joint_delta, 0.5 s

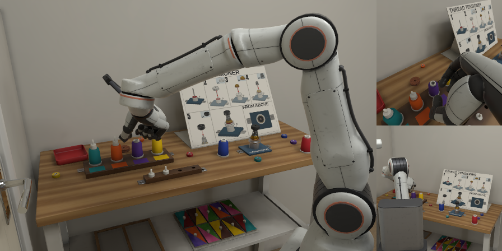R joints -17 11 104 -74 66 127, 707 23 979, 58 4 -81, 6 -100 0, 9, tips 24 45 155, 25 89 157, 9 61 105, -14 57 93, -30 56 83. Torso joints 386. Base. Camera -62 684 1378, 59 -73 -34, -78 -62 -2

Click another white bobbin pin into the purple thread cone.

R485363695479467569499t500500500i500499500m500500500r500500499l500499502 B500500500
